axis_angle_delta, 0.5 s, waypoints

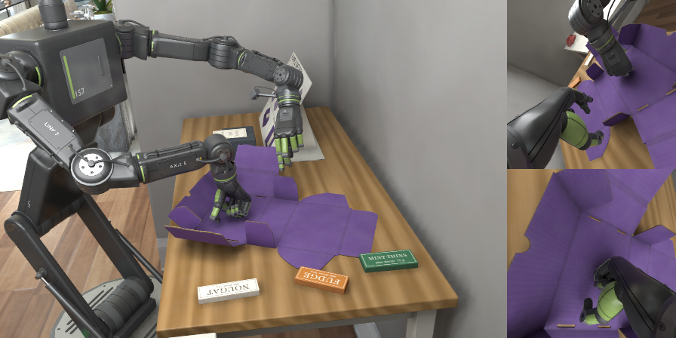R 500 -32 0, -8 -45 -89, 21 86 -46, 9, tips 16 18 107, 20 42 63, 6 42 72, -10 40 66, -21 39 60. L 615 152 129, 15 1 -99, -18 98 -2, 56, tips 15 -17 124, 23 -100 126, 6 -76 125, -10 -40 66, -22 -39 60. Base. Camera 1070 -948 701, -41 79 -45, 90 43 -6

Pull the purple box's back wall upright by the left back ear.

right position: -0.1 0.0 -0.3; rotation: -0.77 0.63 0.11 0.7; gripper: 0.9; thumb: 0.0 0.0 0.0; index: 0.0 0.0 0.0; middle: 0.0 0.2 0.2; ring: 0.0 0.0 0.0; little: 0.1 0.0 0.0
left position: 0.6 -0.8 -7.6; rotation: 0.17 0.04 -0.98 4.2; thumb: 0.0 0.4 0.0; index: 0.0 -0.4 -0.2; middle: 0.0 1.0 0.0; ring: 0.0 0.0 -0.1; little: 0.0 0.0 -0.1
base: 0.0 0.0 0.0
